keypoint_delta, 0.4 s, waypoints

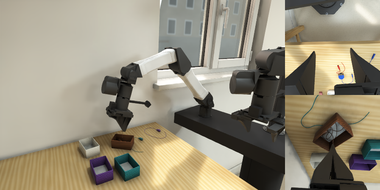R -73 369 715, -25 96 -14, 46 -1 -89, 0. L 400 288 537, 0 100 1, 57 0 -82, 75. Camera 1251, 0 28 96, 100 -1 0

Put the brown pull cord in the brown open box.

R496508498499500498499500498 L500500500500500500500500500
